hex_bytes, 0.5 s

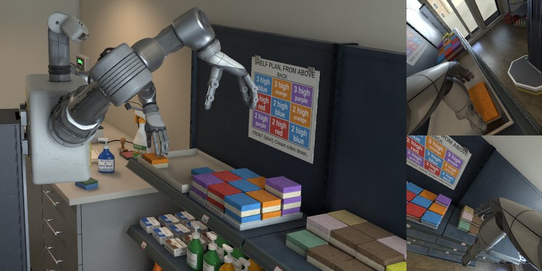R 75 316 1585, 0 100 0, 95 0 30, 104, tips 9 -10 133, 25 112 135, 7 113 135, -11 113 131. L -182 662 2341, 0 100 0, -46 0 89, 104, tips 9 12 132, 25 -114 134, 7 -114 134, -11 -115 131. Base. Camera 733, 1 25 97, 100 -3 0

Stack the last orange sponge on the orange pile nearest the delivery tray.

8028018008008008000008008008008008008008008008008008008007FA8129D78008028390648007C480C80083480E80082480480183C80D800800800
